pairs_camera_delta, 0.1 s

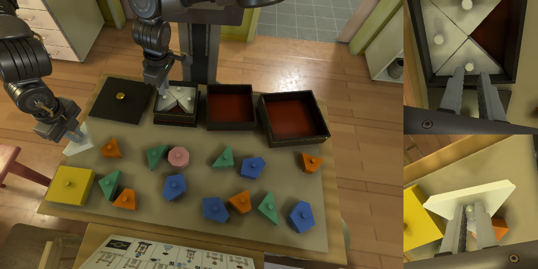R -377 5 670, -1 47 88, 33 -83 44, 12. L -124 -150 729, -1 47 89, -34 83 -44, 18. Base. Camera 696, 1 -46 -89

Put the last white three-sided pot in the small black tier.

R: position x=+28 y=-21 z=-16 rotation rx=+0.0 ry=-1.8 rz=-3.6 grip=-3 | L: position x=+30 y=+7 z=-15 rotation rx=+0.0 ry=-0.7 rz=-1.3 grip=+4 | base forward=+0 left=+0 turn_left=+0.0
